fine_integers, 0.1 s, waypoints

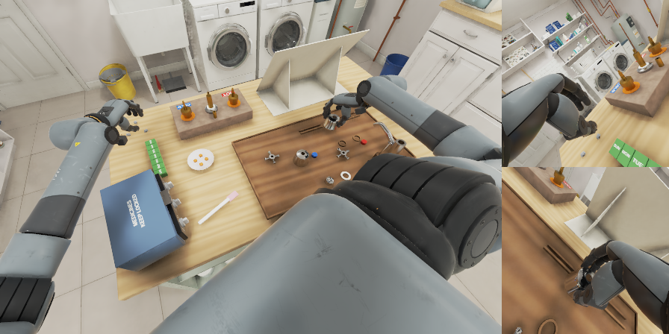R 345 -674 77, 1 0 -100, 99 -11 1, 43, tips 17 18 123, 26 78 125, 6 79 125, -13 41 57. L 744 -80 148, 33 -33 -89, -62 63 -47, 32, tips 17 -23 124, 26 -71 125, 6 -71 124, -15 -71 121. Base. Head -40 57. Camera 103 -47 634, 42 -36 -83, -65 -76 0
34478,-67406,7727,23347,20923,191,4346,1656,1833,12348,2638,7795,12451,560,7862,12451,-1342,4142,5702,74381,-7985,14822,-10891,26682,-6559,3156,1712,-2271,12381,2569,-7079,12473,560,-7074,12438,-1474,-7107,12112,0,0,0,-7031,9871

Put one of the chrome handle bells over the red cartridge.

37714,-64084,9427,23374,20926,120,2884,1890,4244,11755,2544,6467,12250,560,6437,12040,-1333,4184,5666,74478,-7934,14788,-10894,26592,-6660,3170,1718,-2240,12386,2551,-7088,12470,560,-7078,12461,-1475,-7132,12110,0,-3,7,-6975,9812
